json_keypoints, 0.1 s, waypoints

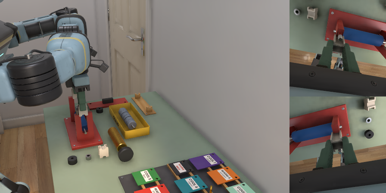R 439 -33 946, 0 0 -100, 27 -96 0, 20. L 399 117 946, 1 0 -100, 26 -96 0, 20. Base. Camera 564 -938 1381, 9 91 -41, 100 -10 0
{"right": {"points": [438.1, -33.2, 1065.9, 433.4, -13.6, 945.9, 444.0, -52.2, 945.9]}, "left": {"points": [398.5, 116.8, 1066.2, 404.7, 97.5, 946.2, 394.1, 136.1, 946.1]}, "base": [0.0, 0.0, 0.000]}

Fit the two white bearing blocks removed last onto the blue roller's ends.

{"right": {"points": [438.6, -33.3, 1052.6, 434.2, -16.5, 932.6, 443.2, -49.3, 932.5]}, "left": {"points": [398.3, 116.9, 1052.8, 404.0, 100.2, 932.9, 394.8, 133.2, 932.8]}, "base": [-0.3, 0.2, 0.000]}
